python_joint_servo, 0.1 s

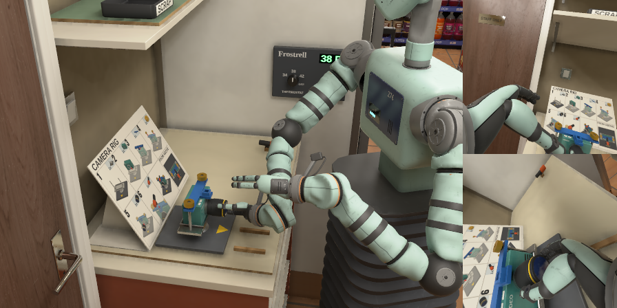R joints 54 4 -84 64 68 -153 -46, 481 -94 105, 92 -39 0, -31 -72 -63, 57, tips 13 4 104, 18 74 106, 3 74 105. L joints 11 31 -18 130 46 -53 83, 434 89 295, 26 -86 -45, -95 -16 -25, 81, tips 13 10 103, 18 -89 104, 3 -89 105. Torso joints 392. Base. Camera 695 1130 952, -17 -86 -48, -98 20 -1
right.servo_j([0.940, 0.077, -1.461, 1.118, 1.182, -2.673, -0.808])
right.gripper.move(0.057)
right.move_thumb(0.013, 0.004, 0.104)
right.move_index(0.018, 0.074, 0.106)
right.move_middle(0.003, 0.074, 0.105)
left.servo_j([0.197, 0.549, -0.309, 2.272, 0.799, -0.923, 1.447])
left.gripper.move(0.081)
left.move_thumb(0.013, 0.010, 0.103)
left.move_index(0.018, -0.089, 0.104)
left.move_middle(0.003, -0.089, 0.105)
torso.move(0.392)
base.move(0.000, 0.000, 0.000)

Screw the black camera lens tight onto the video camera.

right.servo_j([0.942, 0.077, -1.465, 1.116, 1.178, -2.662, -0.810])
right.move_middle(0.003, 0.075, 0.105)
left.servo_j([0.196, 0.550, -0.308, 2.272, 0.800, -0.922, 1.447])
